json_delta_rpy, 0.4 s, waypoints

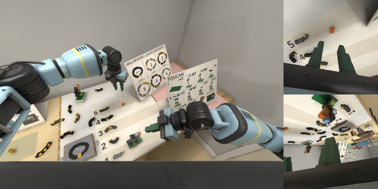R 323 -31 170, 5 75 -66, -100 8 1, 0. L 586 137 162, -1 1 -100, -21 -98 -1, 30. Base. Head 0 48. Camera 146 -2 593, 67 0 -74, 0 -100 0

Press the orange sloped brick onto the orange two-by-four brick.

{"right": {"position": {"x": -0.3, "y": 2.0, "z": -0.2}, "rotation": {"roll": -0.1, "pitch": 0.0, "yaw": 0.0}}, "left": {"position": {"x": 0.2, "y": 2.1, "z": -0.4}, "rotation": {"roll": -0.1, "pitch": -0.1, "yaw": 0.1}}, "base": {"forward": -1.5, "left": -2.6, "turn_left": -1.0}, "head": {"pan": 0.1, "tilt": 0.0}}
